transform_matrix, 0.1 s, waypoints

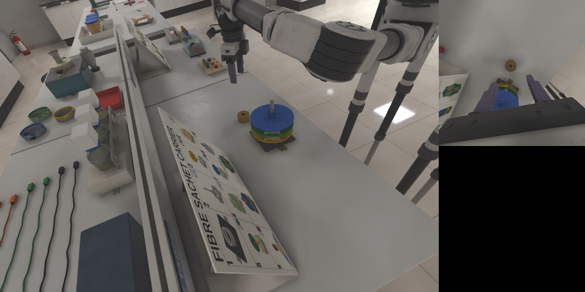R 631 -258 196, -1 -1 -100, -71 -70 1, 61. Base. Camera 903 401 563, -16 -70 -70, -92 37 -16
matrix: 0.702 -0.712 -0.010 0.631 -0.712 -0.702 -0.010 -0.258 0.000 0.014 -1.000 0.196; gripper: 0.061
base: 0.000 0.000 0.000

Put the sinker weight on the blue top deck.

matrix: 0.702 -0.712 -0.011 0.626 -0.712 -0.702 -0.010 -0.252 0.000 0.015 -1.000 0.156
